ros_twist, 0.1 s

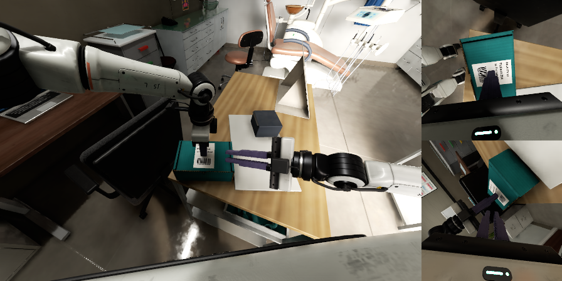R 379 -98 971, 48 80 -35, -70 11 -71, 12. L 454 -20 898, 0 0 -100, 99 -15 0, 0. Base. Head -7 50. Camera 147 -10 1331, 64 -8 -76, -12 -99 0

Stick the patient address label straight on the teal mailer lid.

right_twist: {linear: {x: 0.001, y: 0.003, z: 0.006}, angular: {x: 0.00, y: 0.00, z: 0.00}}
right_gripper: {position: 0.012}
left_twist: {linear: {x: -0.079, y: 0.008, z: -0.033}, angular: {x: 0.00, y: 0.00, z: 0.00}}
left_gripper: {position: 0.000}
cmd_vel: {linear: {x: 0.000, y: 0.000}, angular: {z: 0.00}}
head: {pan: 0.00, tilt: 0.00}
